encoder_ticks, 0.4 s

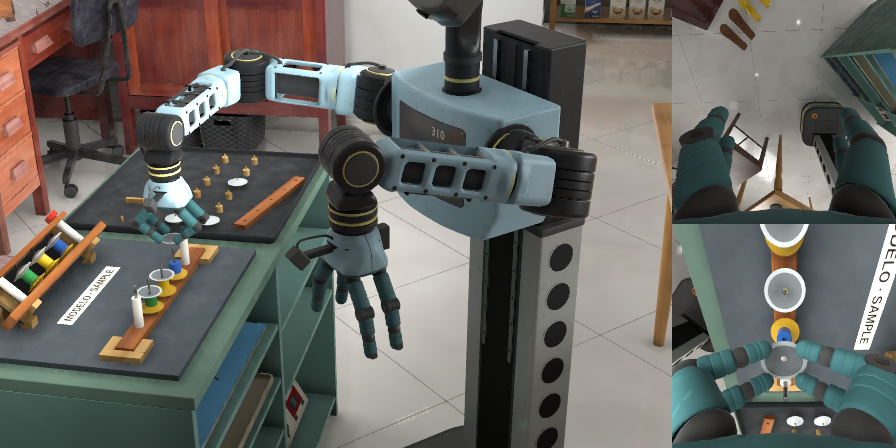R joints 98 54 -99 93 95 -87 82, 509 -271 101, -1 0 -100, 73 -68 0, 20, tips 19 -18 109, 19 18 109, -19 18 109, -19 -18 109. L joints 125 54 -111 69 -74 105 -77, 519 403 276, 0 0 -100, 0 -100 0, 112, tips 19 66 131, 19 -66 131, -19 -66 131, -19 66 131. Torso joints 606. Base. Camera 1094 1363 947, -45 -78 -43, -86 51 -2
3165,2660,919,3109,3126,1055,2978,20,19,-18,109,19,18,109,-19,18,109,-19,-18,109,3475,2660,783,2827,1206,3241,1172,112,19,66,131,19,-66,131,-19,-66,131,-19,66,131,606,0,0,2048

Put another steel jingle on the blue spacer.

3155,2660,916,3111,3118,1069,2980,5,19,-17,108,19,15,108,-19,16,108,-19,-16,108,3475,2659,783,2826,1206,3241,1172,112,19,66,131,19,-66,131,-19,-66,131,-19,66,131,606,0,0,2048
